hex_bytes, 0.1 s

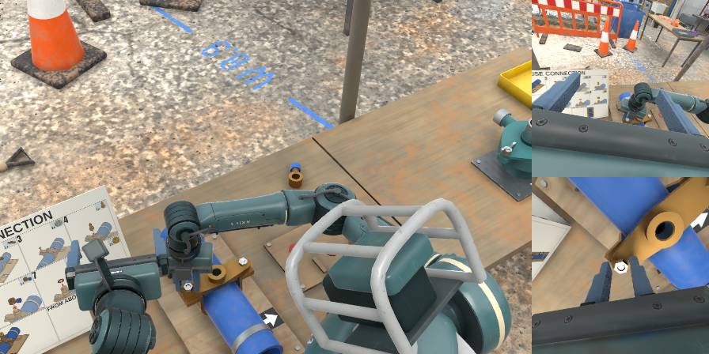R -146 1176 832, -1 100 0, 100 1 0, 27. L -211 792 634, -21 29 93, 98 1 22, 110. Base. Camera 1327, 1 71 70, 100 -2 0

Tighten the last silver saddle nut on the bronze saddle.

7FF8008098047FF559C0D800800800800800800000800800800
